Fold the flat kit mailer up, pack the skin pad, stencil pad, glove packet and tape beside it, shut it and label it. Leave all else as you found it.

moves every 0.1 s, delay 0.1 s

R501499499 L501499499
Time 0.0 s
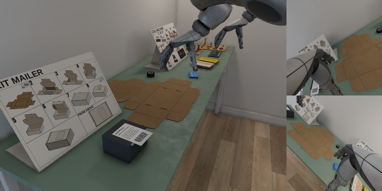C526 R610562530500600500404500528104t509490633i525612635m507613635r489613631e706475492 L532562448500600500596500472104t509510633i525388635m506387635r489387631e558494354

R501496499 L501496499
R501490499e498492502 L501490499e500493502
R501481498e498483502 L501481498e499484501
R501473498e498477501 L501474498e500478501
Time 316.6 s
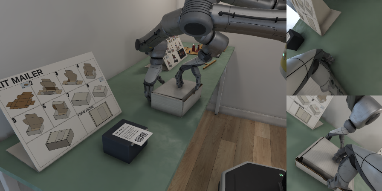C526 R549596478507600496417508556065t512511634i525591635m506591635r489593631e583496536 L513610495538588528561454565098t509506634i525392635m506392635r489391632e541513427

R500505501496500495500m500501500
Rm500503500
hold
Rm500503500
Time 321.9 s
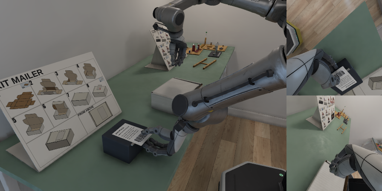C526 R535577506489598483555520581000t518546634i525555635m506553635r489555631e586497547 L500602388417524550479403512026t515470634i525429635m506428635r489428632e581505325

Rt501512495 Lt501496500i500504500m500505500r500506500
Rt501512495 Lt501497500i500504500
Rt501512495 Lt500497500i500505500m500505500r500506499
Rt501512496 Lt500497500i500504500m500505500r500506500
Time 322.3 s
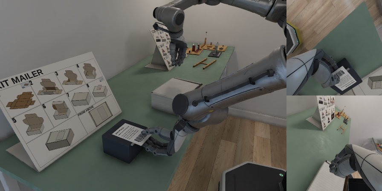C526 R535577506489598483556520581000t518546634i525555635m506553635r489555631e586497547 L500602388417524550480403512019t516467634i525432635m506432635r489433632e581505325

Rt501512496 Li500504500m500505500r500506500
Rt501512496 Lt500497500i500505500m500505500r500505500
Rt501512495 Lt500497500i500505500m500505500r500506500
Rt501512495 Lt500497500i500505500m500505500r500505500
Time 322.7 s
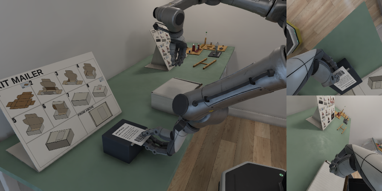C526 R535577506489598483555520581000t518546634i525555635m506553635r489555631e586497547 L500602388417524550480403512011t516465634i525436635m506438635r489439632e581505325

Rt501512495 Lt501497501i500505500m500505500
Rt501512496 Lt501497501i500505500
Rt501512496 Lt501495500
Rt501512496 Lt501494500
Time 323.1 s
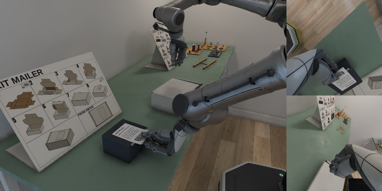C526 R535577506489598483555520581000t518546634i525555635m506553635r489555631e586497547 L500602388417524550480403512001t517461635i525444636m506444635r489445632e581505325

Rt501512495 Lt500497499i499502499m500501499r500502500
Rt501512495 Lt501492497i499505498m500503498r500504500
Rt501512495 Lt501487495i498508497m500505497
Rt501511496 Lt501485495i498508497m500505498
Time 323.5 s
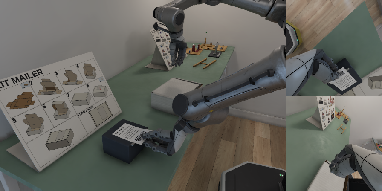C526 R535577506489598483555520581000t518546634i525555635m506553635r489555631e586497547 L500602388417524550480403512000t517459635i525445635m506444635r489447632e581505325

Rt501511496 Lt501486495i498508497
Rt501512496 Lt501486495
Rt501512496 L503499500t501486495
Rt501512496 Lt501486495
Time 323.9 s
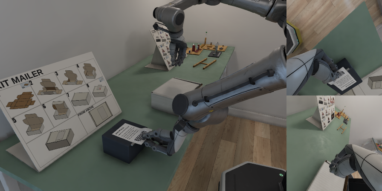C526 R535577506489598483555520581000t518546634i525555635m506553635r489555631e586497547 L500602388417524550480403512000t517458634i525446635m507445635r489449632e581505325

Rt501512495 L503499499t501487495
Rt501512495 Lt501487495
Rt501512495 Lt501487495
Rt501512496 L503499500t501486495
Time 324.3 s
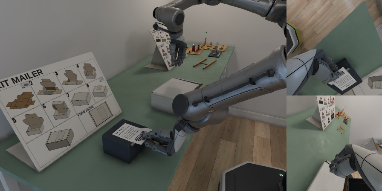C526 R535577506489598483556520581000t518546634i525555635m506553635r489555631e586497547 L500602388417524550480403512000t517458634i525446635m507445635r489449632e581505325

Rt501511496 L506498498t501486495
Rt501512496 L512497494t501486495
Rt501512495 L520495490t500487496
Rt501512495 L525492488t500487496
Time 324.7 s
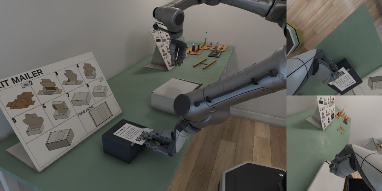C526 R535577506489598483556520581000t518546634i525555635m506553635r489555631e586497547 L501602387417524550480403512000t517458634i525446635m507445635r489449632e583505324

Rt501512495 L527490486t500487495
Rt501511496 L529488484t500487495
Rt501511496 L532484482t500487495
Rt501512496 L536479481t500487495
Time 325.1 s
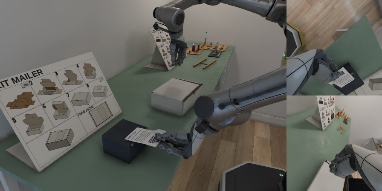C526 R535577506489598483555520581000t518546634i525555635m506553635r489555631e586497547 L512598380417524550480403512000t517458634i525446635m507445635r489449632e594502318

Rt501512496 L536474490500501500500t500487495
Rt501512496 L533472509500502500500t500487495
R501499501t501512495 L526472528501504500500t500487496
Rt501512495 L520474540501505500500t500487496
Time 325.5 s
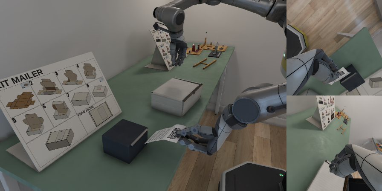C526 R536577506489598483555520581000t518546634i525555635m506553635r489555631e586497547 L526589377417524550479403513000t517458634i525446635m507445635r489449632e613498313

Rt501512495 L513481536500504500500t500487495m499505497
Rt501511496 L507490520t500487495
Rt501511496 L503496506t500487495
Rt501511496 Lt500487496m500505498
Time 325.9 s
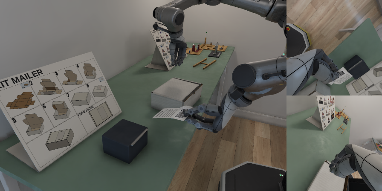C526 R535577506489598483556520581000t518546634i525555635m506553635r489555631e586497547 L532581389420524554480403514000t517458634i525446635m506445635r489449632e614498313

Rt501512496 L501499501t500487496
Rt501512496 Lt500487496
Rt501512496 Lt500487495
Rt501512495 L503499515t499487495
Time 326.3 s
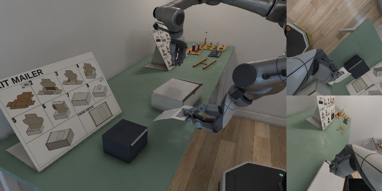C526 R535577506489598483555520581000t518546634i525555635m506553635r489555631e586497547 L532581389420524555480403513000t517458634i525446635m507445635r489449632e613498313

Rt501512495 L506498540t499487495
Rt501511495 L508497561t499487495i499507497
Rt501511496 L508496568t499487495e423498534
Rt501512496 L509497568t499487495e418496546
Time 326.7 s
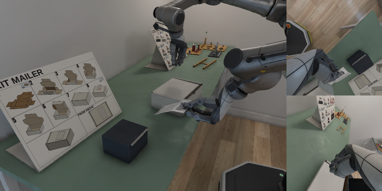C526 R535577506489598484555520581000t518546634i525555635m506553635r489555631e586497547 L533581403420524555480403513000t517458634i525446635m507445635r489449632e600499317

Rt501512496 L509496566t499487495e420497556
Rt501512496 L511498565t499487496e425503563
Rt501512496 L513499564t499487496i498506498e432507570
Rt501512495 L514500561t499487496e442509572
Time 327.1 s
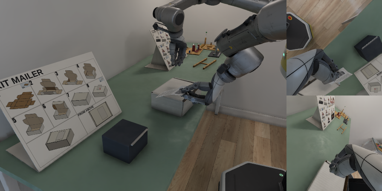C526 R535577506489598484556520581000t518546634i525555636m506553635r489555631e586497547 L536580430420524555480403514000t517458634i525446635m507445635r489449632e568498338

Rt501512495 L514501556t499487495e454511570
Rt501511495 L515502552t499487495i498507497e463512567
Rt501511496 L516503550t499487496e470513566
R499499495t501512496 L516504550t499487496e476513565
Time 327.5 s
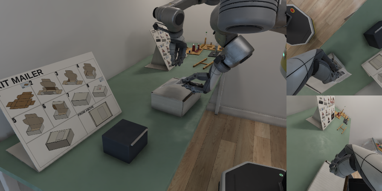C526 R535577506489598483556520581000t518546634i525555636m506553635r489555631e586497547 L541581453420524554480403513000t517457634i525446636m507445635r489449632e548502367

R495499487t501512496 L516504550t499487496e483514566
R491499481499500501500t501512496 L516504549t499488495m499506497e488513562
R490498478t501512496 L516503549t499488495e494513562
R492498483499499501500t501512495 L514502539t499488496e497510546
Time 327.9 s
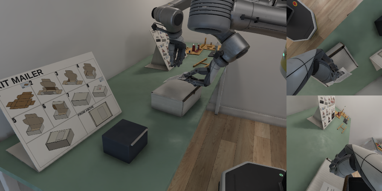C526 R533577502489598483556520581000t518546634i525555636m506553635r489555631e584498543 L547583474420524554480403514000t517457634i525445635m507445635r489449632e540507394

R497499491500499501500t501511495 L508501521t499487496m500505497
Rt501511495 Lt499487495
Rt501512496 L501499499t499487495
Rt501512496 Lt498488495
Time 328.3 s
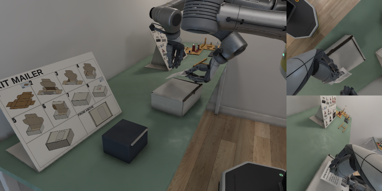C526 R531577497488598483555521581000t518546633i525555636m506553634r489555631e583499538 L550584484420524554480403513000t517457634i525446635m506445635r489449632e539510407

Rt501512496 Lt498488496
Rt501512496 Lt498488496
R502498500t501512496 L500500500t498487496
Rt501512495 Lt498487496
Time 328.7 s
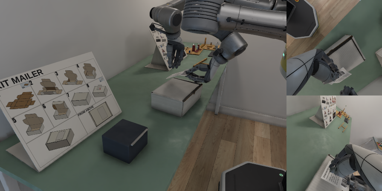C526 R531577497488598483555521581000t518546634i525555636m506553635r489555631e583499538 L550583484420524555480403513000t517458634i525446635m507445635r489449632e539510406

Rt501511496 L500499499t498487495
Rt501511496 Lt498488495
Rt501511496 L501499500t498488495
R501502500t501512495 L501501500t498488496
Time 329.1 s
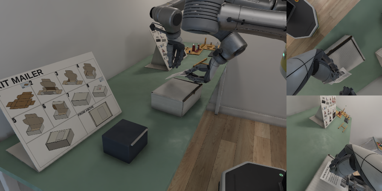C526 R531577497488598483555521581000t518546634i525555636m506553635r489555631e583499539 L550584484420524555480403513000t517458634i525446635m507445635r489449632e539510406

R501512500502501503500t501512495 L501506500t498488496
R500523499505502507500t501512496 L501513498t498488496
R500530498506502509500t501511496 L500517497t498487496
R500530498506502509500t501512496 L500516497t498487496
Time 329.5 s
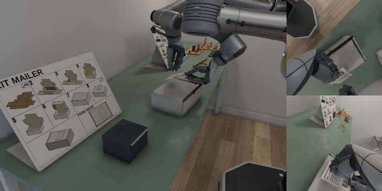C526 R530581497484598486555521581000t518546634i525555636m506553635r489555631e582500538 L550586484420524555480403513000t517458634i525446635m507445635r489449632e538512406

R501529499t501512495 L500511499t498488496e499507500
R502526500t501512495 L501505500t498488496
R501519501500500501500t501511496 L501501501t498488496
R501512500t501511496 L501500501t497488496
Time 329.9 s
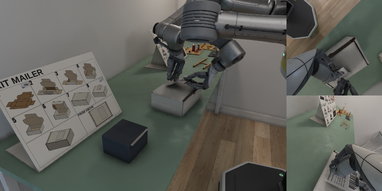C526 R530594497476597491555521581000t518546634i525556636m506553635r489555631e580506535 L549591483420524555480403513000t517458634i525446635m507445635r489449632e538515406

R501508500t501511496 L500499501t497488496
R502507500t501512496 L500499501t497488496
R501505500t501512495 L500499501t497487496
Rt501512495 Lt497487496
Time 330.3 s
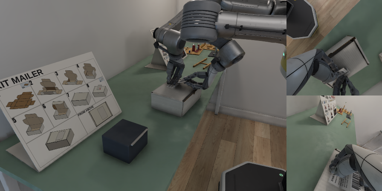C526 R530598497475596492554521581000t518546634i525555635m506553634r489555631e580508535 L549591483420524555480403513000t517458634i525446635m507445635r489449632e538516406

Rt501512495 Lt497487495
Rt501512495 Lt497488495
Rt501512495 Lt498491497i499505498m500504498
Rt501512495 L501498500t499497499i500502499m500501499
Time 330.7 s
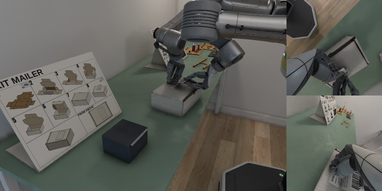C526 R530598497475596492554521581000t518546634i525555635m506552634r489555631e580508535 L549591483420524555480403513000t517458634i525446635m507445635r489449632e538516406

Rt501512496 L501497500t500500501i500499500m500499500
Rt501512496 L501497500r500499500
Rt501512496 L502497499t500501500i500499500m500499500r500498500
Rt501512495 L508497495499500498500i500499500m500499500r500498500
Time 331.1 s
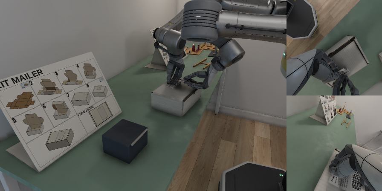C526 R530598497475596492554521581000t518545634i525554635m506552634r489554631e580508535 L549591483420524555480403513000t517459635i525445635m507444635r489448632e538515406

Rt501512495 L513498491498500497500t500503499i500497500m500497500r500496500
Rt501512495 L518498488496500495500t499506499i500490500m500492500r500492500
Rt501512495 L520497484495500493500t499509500i500485500m499488500r500490500e501492496
Rt501512496 L515493477493500490500t499509500i500485498m499489499r500487500
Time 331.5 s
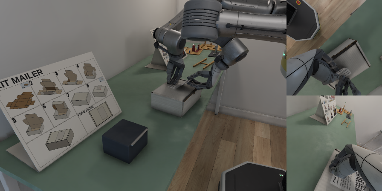C526 R530598497475597492554521581000t518546633i525554635m506552634r489554631e580508535 L553590480421529554476404516007t516462634i525439636m507439635r489443631e538515405

Rt501512496 L506489469492500489500t499504500i500493499m500493499
Rt501513495 L490486462493499490500i500501500m500496500r500493500
Rt501513495 L476485457494500491500r500497500e515475428
Rt501513495 L465484454495500492500e523475421
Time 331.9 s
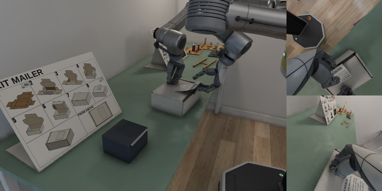C526 R530598497475596492554521581000t518545634i524554635m506552634r489555631e580508535 L556587468426545550463411525026t515470634i525427635m506427635r489430631e540507392

Rt501512495 L459484455495500493500m500501500
Rt501512495 L453485457496499494500
Rt501512495 L450486458496500495500
Rt501512496 L449487459497500496500m500501500
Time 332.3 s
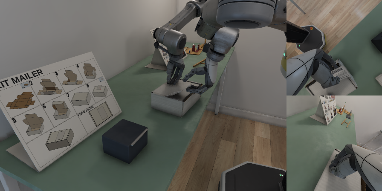C526 R530598497475596492554521581000t518545633i525554635m506552634r489555631e580508535 L540582449431556547454417531025t515470634i525429635m506428635r489429631e551499362

Rt501512496 L452487462497500496500e523496466
Rt501512496 L469491476m501501500e513497483
Rt501512495 L488496492m501501500
Rt501512495
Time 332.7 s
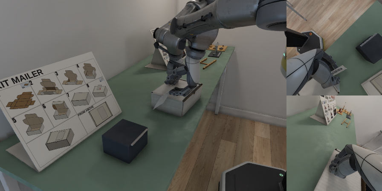C526 R530598497475597492555521581000t518546634i525555635m506553634r489555631e580508535 L522577434435562545449421534024t515470634i525429635m506429635r489429631e560498347

Rt501512495
Rt501512496
Rt501512496 L501499500m499501501
Rt501512496
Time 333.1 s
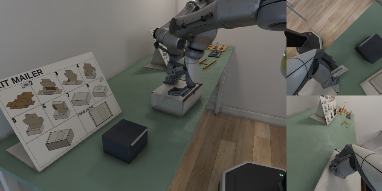C526 R530598497475596492554521581000t518545633i525554635m506552634r489555631e580508535 L522577434435561545449421534024t515470634i525429635m507429635r489429631e560498347

Rt501512495
Rt501512495
Rt501512495
Rt501512496 Lm500500499
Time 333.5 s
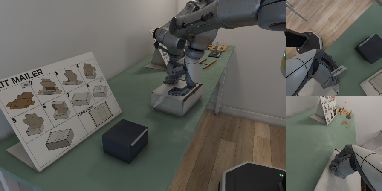C526 R530598497475597492554521581000t518546633i525554635m506552634r489555631e580508535 L522577434435561544449421534024t515470634i525429635m506430636r489429631e560498347

Rt501512496
Rt501512496 Lm500499499
Rt501512495
Rt501512495
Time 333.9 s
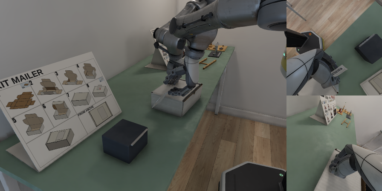C526 R530598497475597492554521581000t518546634i525554635m506552634r489555631e580508535 L522577434435561544449421534024t515470634i525429635m506430635r489429631e560498347

Rt501512495
Rt501512496
R501499500t501512496 L502496506503500504500m501500501
R500488500t501512496 L503489515508499512500
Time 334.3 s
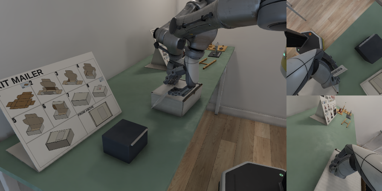C526 R530598497475597492554521581000t518546633i525554635m506552634r489555631e580508535 L522577434435561544449421534024t515470634i525429635m506429635r489429631e560498347

R499476502t501512495 L509487525511499516500
R499467504t501512496 L518492535510499515500
R498463506t501512496 L524499541507500511500
R495460508t501512496 L526504544506499509500m499500500
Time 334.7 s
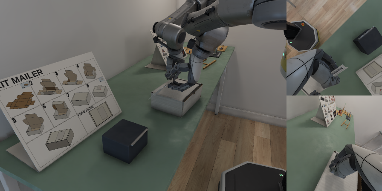C526 R529590497475597492554521581000t518546634i525555635m506553634r489555631e581504536 L524573443425542550464409523024t515470634i525429635m507429636r489429631e558497350

R495468508t501512495 L526506542505499507500e472508550
R498483504t501512495 L526507540504499506500e474509554
R501495501t501512495e500497496 L525506536503500505500e478511552
Rt501512496 L523505533502500503500m500500499e483512549
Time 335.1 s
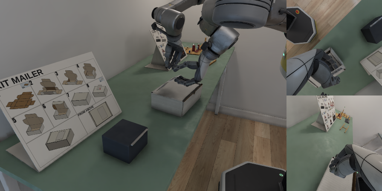C526 R527578500475597491554521581000t518546634i525555635m506553634r489555631e583497537 L534575461420530552475405516024t515470634i525429635m506429636r489429631e547500370

Rt501511496 L522505530501500502500e486511545
Rt501512496 L522505530501500502500e488511544
Rt501512496 L522505530e491512544
R501499501t501512496 L522505530501500501500e494511545
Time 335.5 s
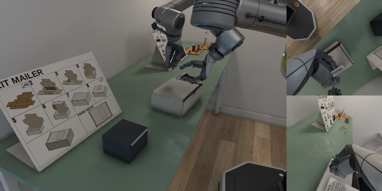C526 R527578499475597491554521581000t518546634i525555635m506553634r489555631e583496537 L542577474419526552478403514024t515470634i525429635m506429635r489429631e541505389

Rt501512495 L517504523
Rt501511495 L509501512m500500501
Rt501511495 L504500502
Rt501511496
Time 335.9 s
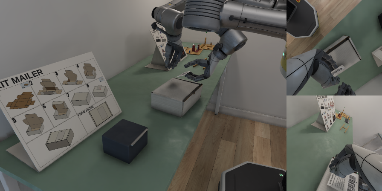C526 R527578500475597491554521581000t518546634i525555636m506553634r489555631e583496537 L548579483418525552479403513024t515470634i525429635m506429635r489429631e539508403

Rt501512496 Lm501500500
Rt501512496
Rt501512496
Rt501511496
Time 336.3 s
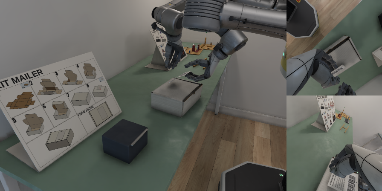C526 R527578499475597491554521581000t518546634i525555636m506553634r489555631e583496537 L549579482418525552479403513024t515470634i525429635m507429636r489429631e539508403

Rt501511496
R502501500t501511495 L500501501
R504506497t501512495 L497507505500502501500m499500499
R506512495t501511496 L496514507499503500500
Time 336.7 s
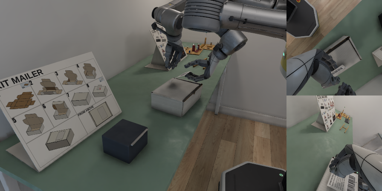C526 R527578499475597491554521581000t518546634i525555636m506553634r489555631e583496537 L548579483419525553479403513024t515470634i525429635m507429636r489429631e539508403

R508515493t501511496 L499516503496502494500
R508515494t501511496 L504514498492500488500
R508517494t501512496 L506513496490500486500e500499496
R506519495t501512496 L506513497490500485500e500500497
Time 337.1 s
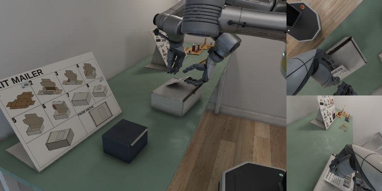C526 R529584497475597491554521581000t518546634i525555636m506553634r489555631e582499536 L548586484423537552470407521024t515470634i525429635m506429635r489429631e538511403

R505522496t501512496 L505513498490500485500m500500501
R504523497501500500500t501511495 L503512499491500486500
R503523499t501511495 L502507500494501492500
R502519499500500500500t501511496 L501502500498500497500
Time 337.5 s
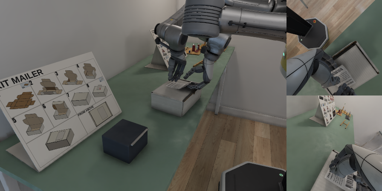C526 R531594495476597492554520581000t518546634i525555636m506553634r489555631e580504534 L550592482432557546452418532024t515470634i525429635m506429636r489429631e538512402

R501514500t501511496 L502499500
R501510501t501512496
Rt501512495
Rt501512495
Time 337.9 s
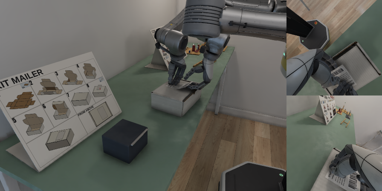C526 R531598495475597492555521581000t518545634i524554635m506552634r489553630e580507534 L550592482433558545452419533024t515470634i525429635m506429636r489429631e538512402

Rt501513495
Rt501513495
Rt501513496
Rt501513496 Lm501501499
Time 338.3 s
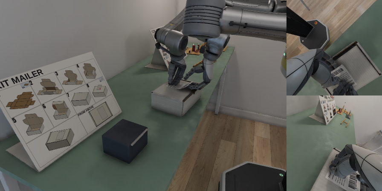C526 R531598495475597492555520581000t518545634i524553635m506552634r489554630e580508534 L550593482433558545452419533024t515470634i525429635m506429636r489429631e538512402

R500505499t501513495
R500498498t501513495
R498494495t501513495
R495495489t501512495 Lm500499500
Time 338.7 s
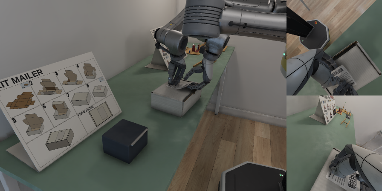C526 R531597495476597492555520581000t518546634i525555635m506552634r489555631e580507534 L550593483433559545451419533024t515470634i525429635m507430635r489429631e538512402

R495499485t501512495
R498506489t501512496 Lm499499500
R500509496t501512496
R501507500t501512496 Lm499500500
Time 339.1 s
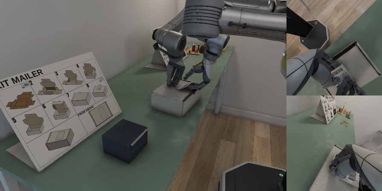C526 R529598490476597492555520581000t518546634i525555635m506553634r489554631e578509529 L550592482433558545452419533024t515470634i525429635m507429635r489429631e538512402

R501505501501499498500t501512495
R501498502504499494500t501512495
R506494509506500491500t501513495
R517494525505500494500t501512495
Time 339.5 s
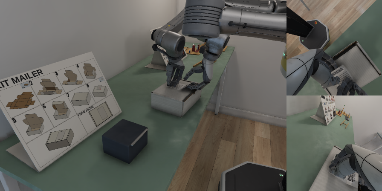C526 R529597491481598496555514582000t518546633i525555635m506552634r489555631e578509527 L550593482433558545451419533024t515470634i525429635m506429635r489429631e538512402

R524499533t501512496 Lm501500500
R518507525t501512496
R508510510t501512496
R502507501t501512495
